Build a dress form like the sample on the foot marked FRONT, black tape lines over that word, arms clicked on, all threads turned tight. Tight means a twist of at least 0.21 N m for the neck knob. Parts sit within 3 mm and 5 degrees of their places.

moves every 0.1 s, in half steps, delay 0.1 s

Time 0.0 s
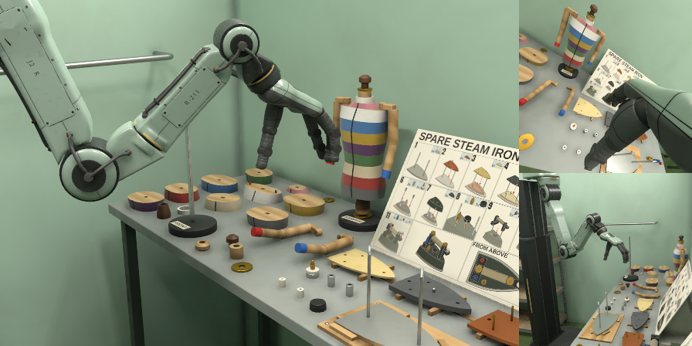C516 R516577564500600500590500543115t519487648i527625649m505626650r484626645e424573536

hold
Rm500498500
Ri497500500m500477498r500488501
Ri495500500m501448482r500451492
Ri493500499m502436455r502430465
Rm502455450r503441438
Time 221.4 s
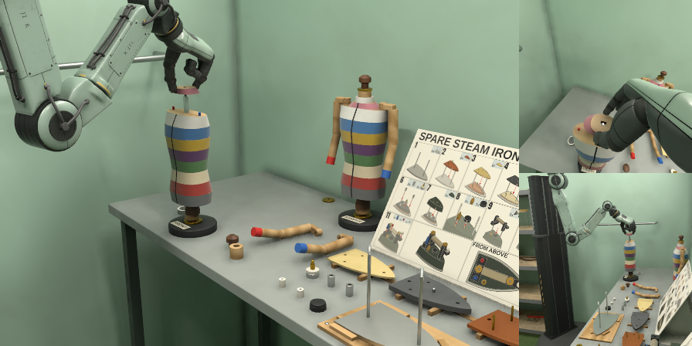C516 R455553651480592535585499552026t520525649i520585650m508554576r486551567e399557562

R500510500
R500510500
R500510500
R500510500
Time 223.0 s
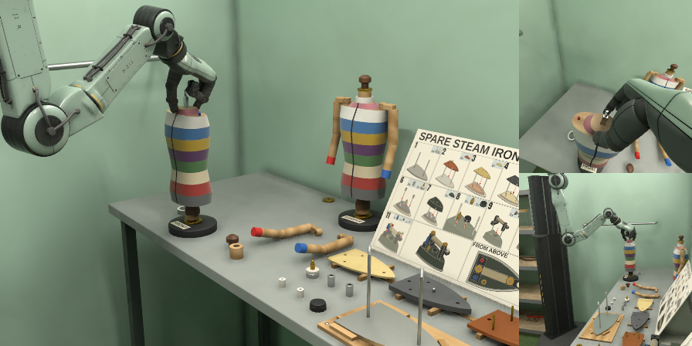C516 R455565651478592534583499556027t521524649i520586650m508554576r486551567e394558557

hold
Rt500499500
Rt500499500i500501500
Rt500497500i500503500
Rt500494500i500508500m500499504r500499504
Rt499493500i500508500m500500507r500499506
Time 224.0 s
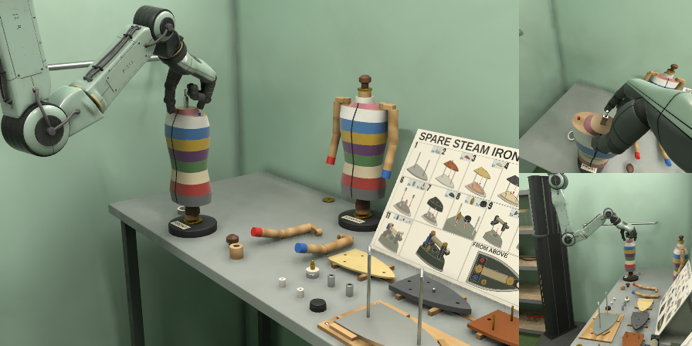C516 R455565651478592534583499556039t520516649i520596650m508553587r486549577e394558557

hold
Rr500499501
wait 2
R510470484t500504500i500497500
R524444463t500505500i500495500
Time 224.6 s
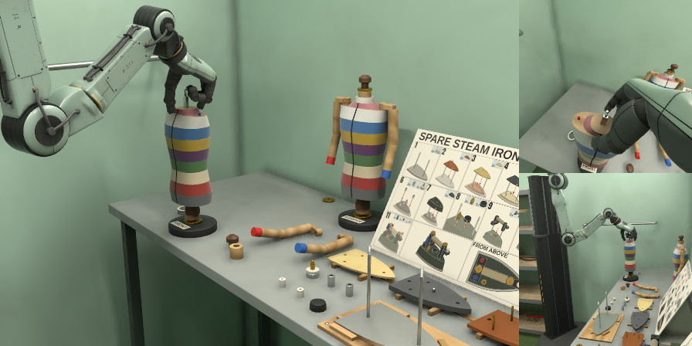C516 R455565650478592533583500556039t520516649i520596650m508553589r486548580e395558557

R536460437t500505500
R541494417t500504500i500496500
R540532415500498502500i500496499
R535560424500494500500t501512498i501487498m500500498r500501498
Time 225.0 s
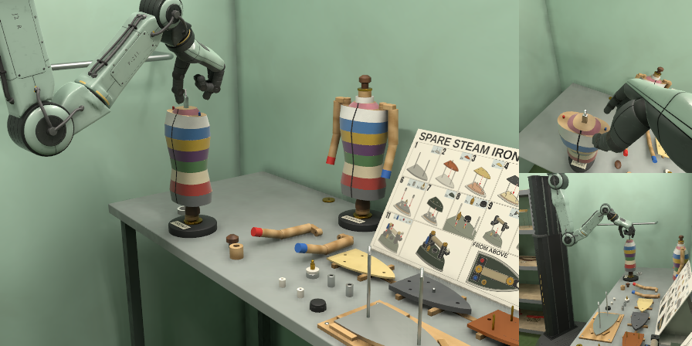C516 R464560633477591534582499557030t520522649i520589650m508553589r486548579e395558554

R533578434498492500500t500501500i500499500m500500501r500500501
R533584440498490500500t500506499i500495500m500500499r500500499
R533588449500492500500t499495501i499506501m500500501r500500501
R530592454500494500500
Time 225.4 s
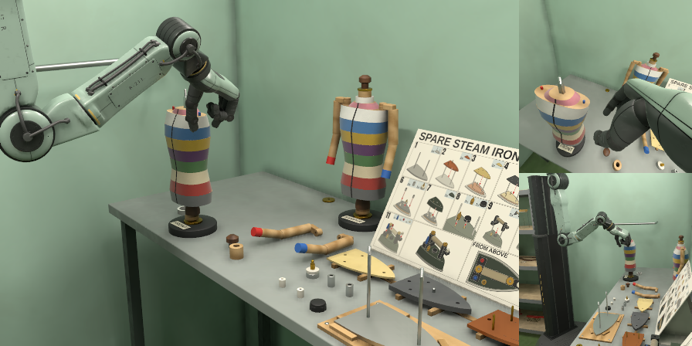C516 R471579620475591533578499562022t520528648i520584650m508552588r486548579e390558550

R528594455m500500501
R525596457
R523596458498500500500
R522596460498498500500
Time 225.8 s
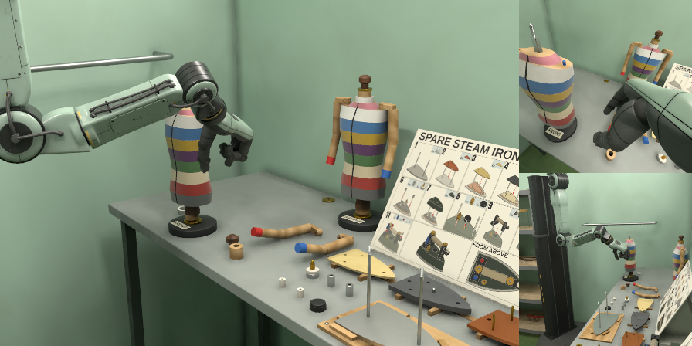C516 R477600610473591532577500564028t519524649i520589650m508552589r486549580e388558549

R522598460
R520596462
R517590465
R513580472499500498500
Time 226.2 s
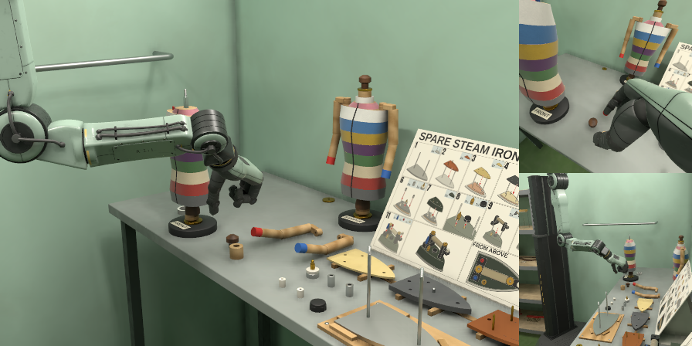C516 R481622601473591532576500565028t519524649i520589650m508552589r486549580e392558550

R509562482
R504546491
R501524496
R500506498
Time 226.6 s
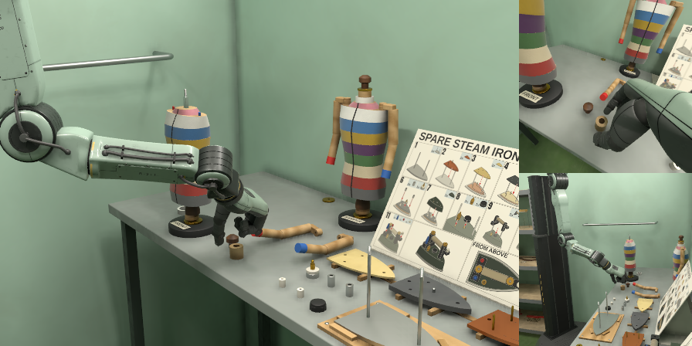C516 R482632599473591531576500565028t519524649i520589650m508552589r486549580e395558550

hold
hold
hold
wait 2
R507504514
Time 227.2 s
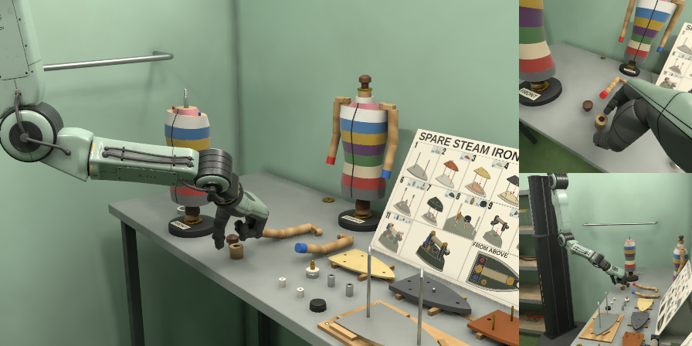C516 R482632599474591531576500564028t519524649i520589650m508552589r486549580e395558550

R513510524
R512522519
R505534512
R501530504
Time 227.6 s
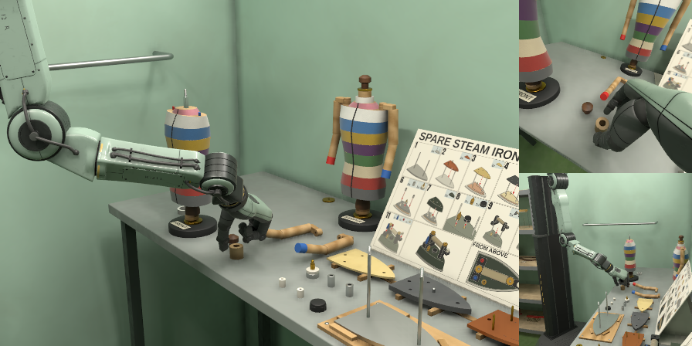C516 R485638603474591531576500565028t519524649i520589650m508552589r486549580e399558551

R500522500500500500500
R500512500
R500504500
hold
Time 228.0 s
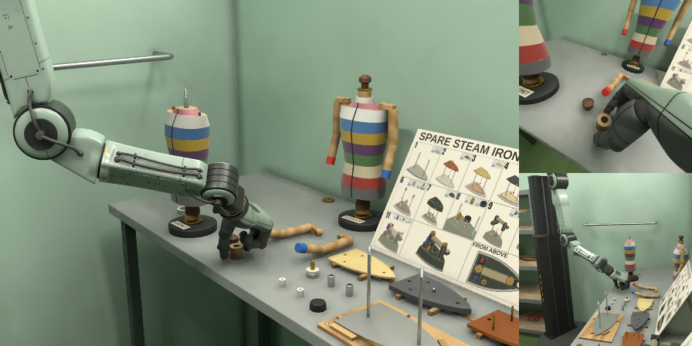C516 R484640603473591531576500565028t519524649i520589650m508552589r486549580e401557551

Rt500504500i500498500
Rt500507500i500495500
Rt500507500i500495500
Rt500506500i500495500
Rt500505500i500494500
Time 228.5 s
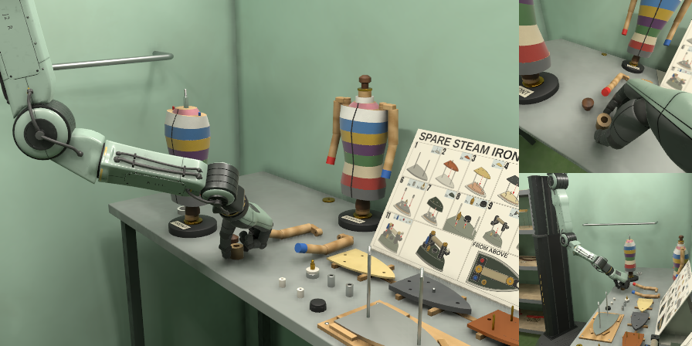C516 R484640603474591531576500565017t519532649i520583650m508552589r486549580e401557551

Rt500505500i500494500
Rt500505500i501494500
Rt500503499i500496499
Rt501507498i501492498m500500497r500500498
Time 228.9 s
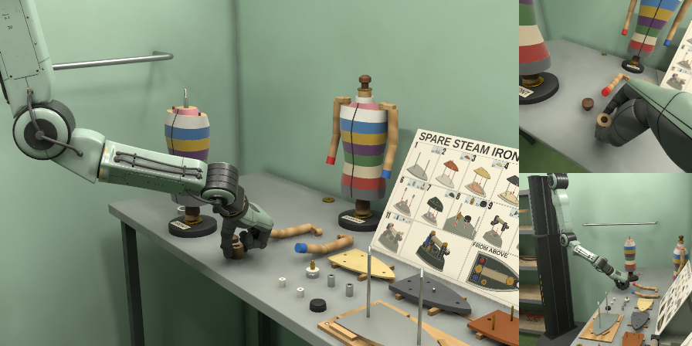C516 R484640603474591531576500565014t519533649i520580650m508553589r486549579e401557551

Rt501512496i502488496m500500496r500500496
Ri502489497
Rt501513497i502488497m500500496r500500497
Rm500500496r500500497
Rm500500496r500500497
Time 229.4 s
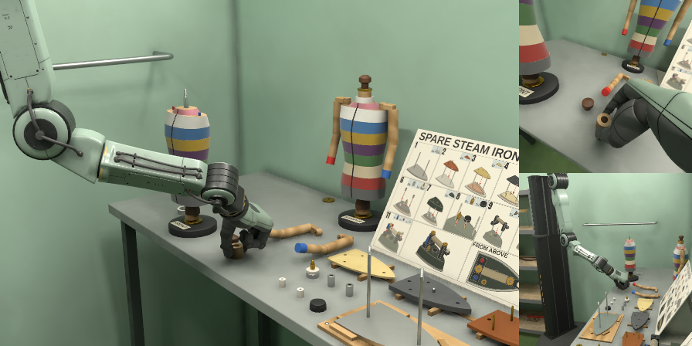C516 R484640603474591531576500565013t520534649i521579650m508553583r486549574e401557551

Rm500500496r500501497
R500494500m500500496r500501497
R500466500
R500434502m500501497r500501497
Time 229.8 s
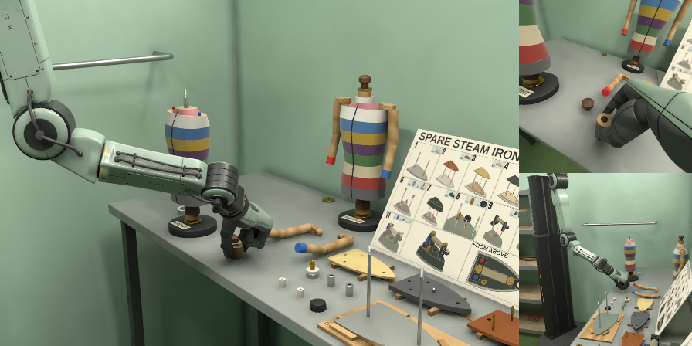C516 R484639603474591531576500565013t520534649i521580650m508553579r486550571e399558551

R502414509500496500500
R504406516500494500500
R504402524m500501499r500501498
R501404531501496502500
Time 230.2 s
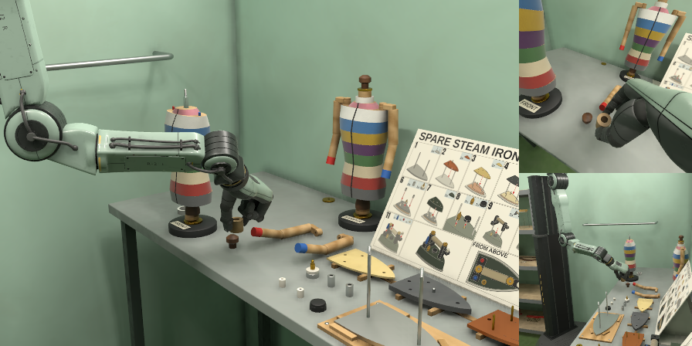C516 R485619605474592530575500566013t520534649i521580650m508554576r486551569e396558551

R497406536501500502500
R495406538
R490408539500504502500
R486410540500506502500
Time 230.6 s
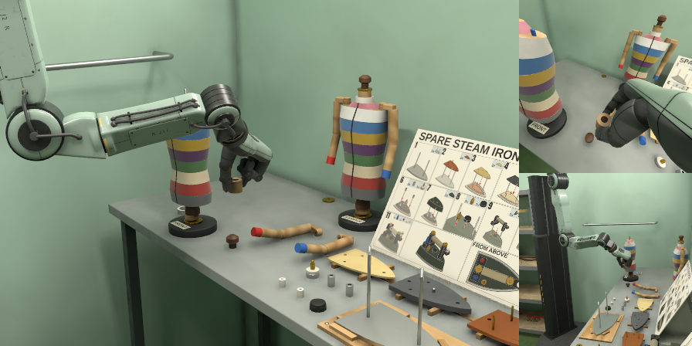C516 R484595614474592530576500565014t520534649i521580650m508555576r486551567e397558552

R483412543502506500500
R481412545502504500500
R476414548502504500500
R471416550
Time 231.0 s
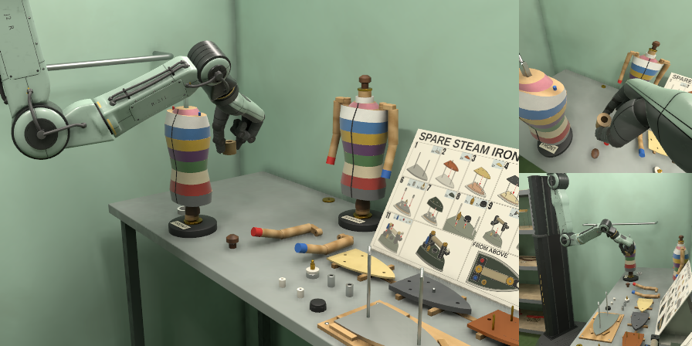C516 R481578623475592532578500562014t520534649i521580650m508555576r486551567e399558554

R465422551
R462426554500500502500
R459432558
R454436559
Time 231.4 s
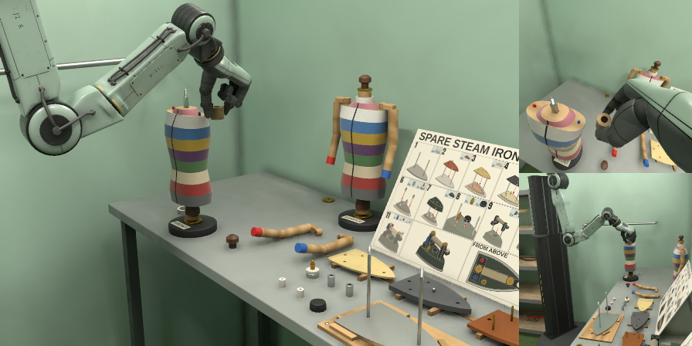C516 R471559636475592532579500561014t520534649i521580650m508555576r486551567e403557559

R455446557
R458456551
R465468541
R474478529
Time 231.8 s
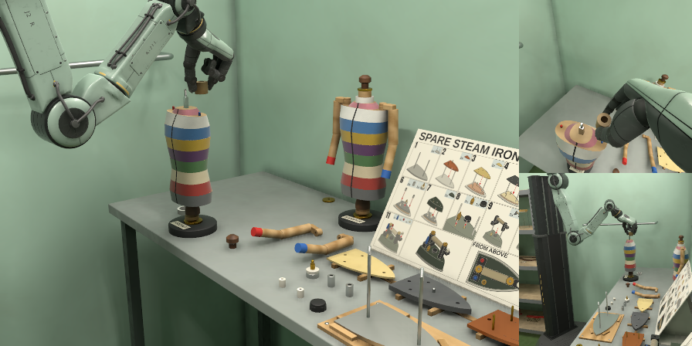C516 R463550647475592532579500561014t520534649i521580650m508555576r486551567e406555565

R488488516
hold
hold
R500500498
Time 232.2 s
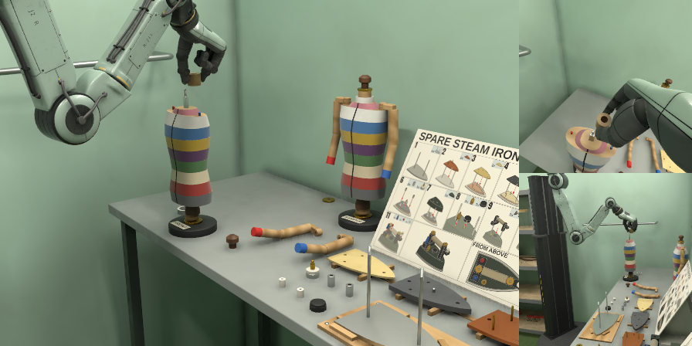C516 R461548650475591532579500561014t520534649i521580650m508555576r486551567e407555567

hold
Rt502512497i501488497
hold
hold
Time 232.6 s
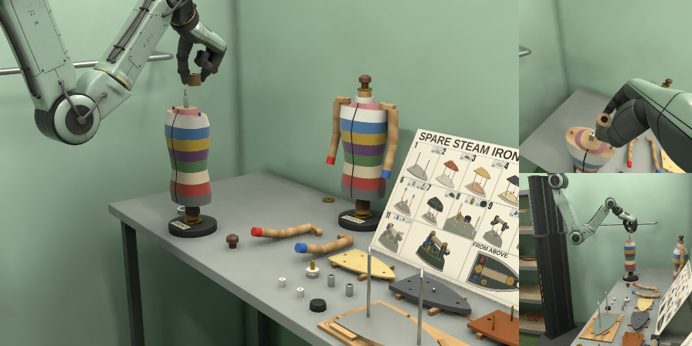C516 R461548650475591532579500561014t520534649i520580650m508555576r486551567e407555567

hold
hold
R483502502
R468502502
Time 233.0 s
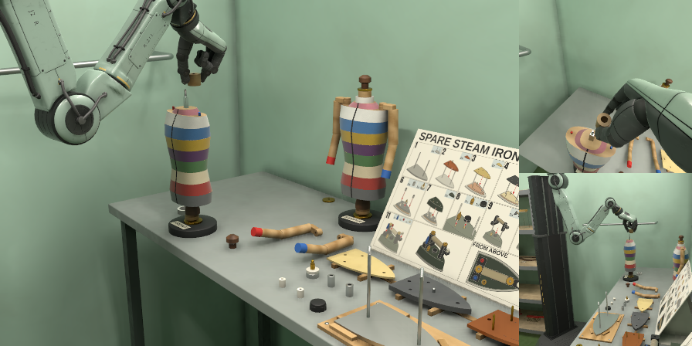C516 R458548650475591532579500561014t520534649i520580650m508555576r486551567e406555566

R470504503502500499500
R481506501
R492504500
hold
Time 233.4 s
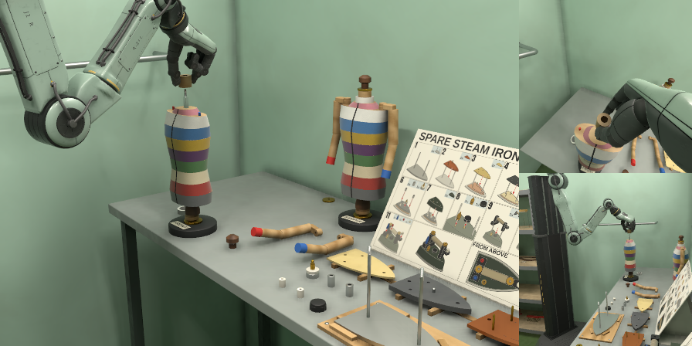C516 R455549650476591533579499561014t520534649i520580650m508555576r486551567e402556564

hold
hold
R500502500
R500504500
R500508500
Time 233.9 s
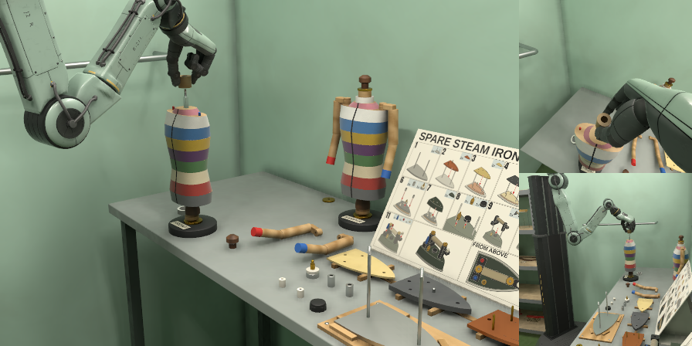C516 R455549650475591533579499561014t520534649i520580650m508555576r486551567e402556564

R500510500
R500510500
R500510500
R500510500
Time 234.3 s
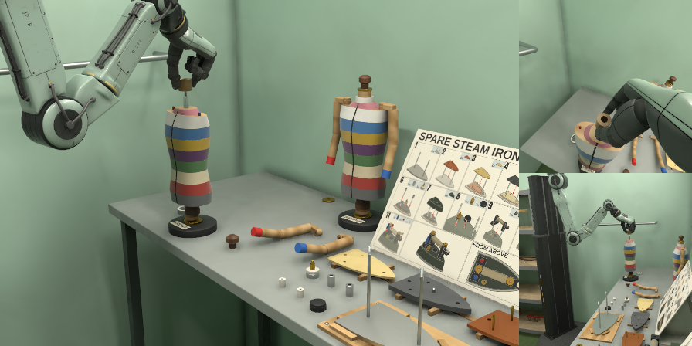C516 R455551650475591533579499561014t520534649i520580650m508555576r486551567e401556563

R500510500
R500510500
R498510500
R498510500
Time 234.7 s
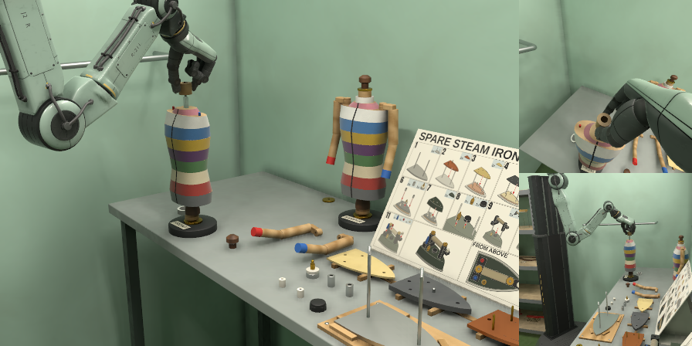C516 R455554650475591533579499561014t520534649i520580650m508555576r486551567e400557562

R500510500
R500510500
hold
hold
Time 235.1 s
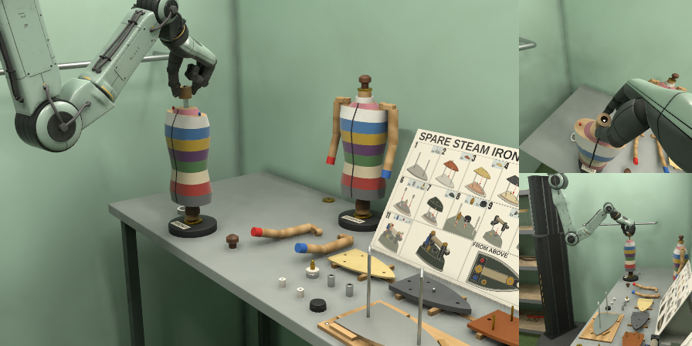C516 R455556650475591533579499561014t520534649i520580650m508555576r486551567e399557561

hold
R500512500
R500524500
R500526498
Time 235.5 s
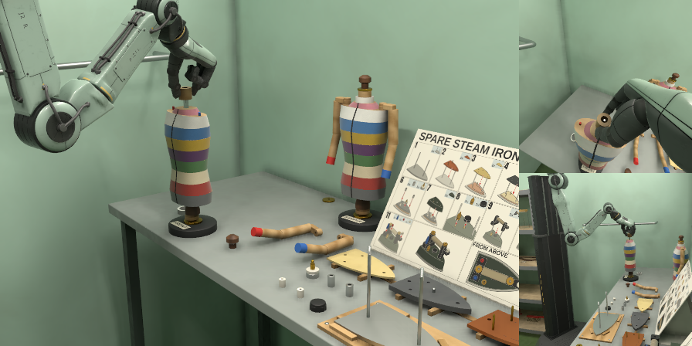C516 R455558650475591533579499561014t520534649i520580650m508555576r486551567e398557560

R500520498
R500510500
Rt500509498i501491498
Rt500503499i500497499
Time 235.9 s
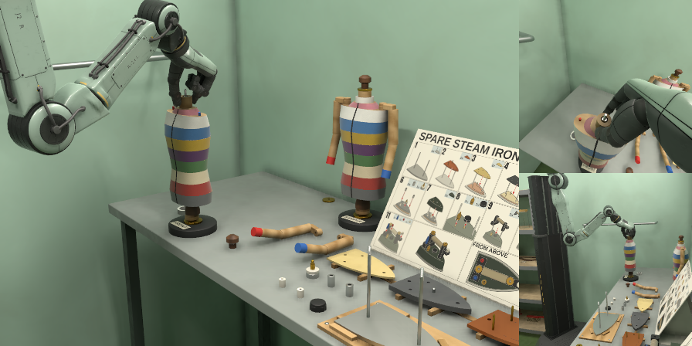C516 R455561650475591533579499561015t520534649i520580650m508555576r486551567e397557558

Rt500499500i500501500
hold
Rt500499500i500501500
hold
Rt500497500i499503500
Rt500493500i499506500m500499504r500499504
Rt500493500m500498508r500499506
